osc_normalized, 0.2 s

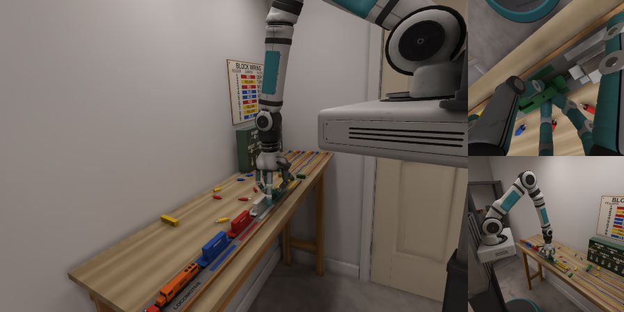R 451 56 38, 2 -2 -100, 94 35 1, 17, tips 0 -17 147, 106 -34 135, 10 13 145, -10 14 146, -109 -35 133. Base. Camera -109 619 370, 78 -57 -24, -60 -79 -9

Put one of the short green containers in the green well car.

[0.000, 0.000, 0.000, 0.000, 0.000, 0.000, 0.68, 0.000, -0.016, 0.002, -0.010, 0.001, 0.004, 0.015, 0.022, 0.001, -0.013, 0.016, 0.004, 0.000, 0.000, 0.000, 0.000, 0.000, 0.000]
